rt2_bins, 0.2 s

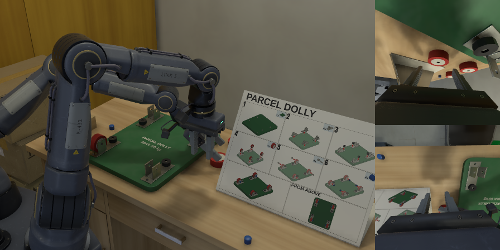R 423 -339 885, 0 0 -100, -8 100 0, 36. L 563 -305 807, 30 -62 -72, 90 44 0, 76. Base. Camera -411 -912 1550, 70 52 -50, 59 -81 -2

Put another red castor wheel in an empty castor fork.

0 128 128 128 128 128 128 172 128 128 126 128 128 128 79 128 128 128
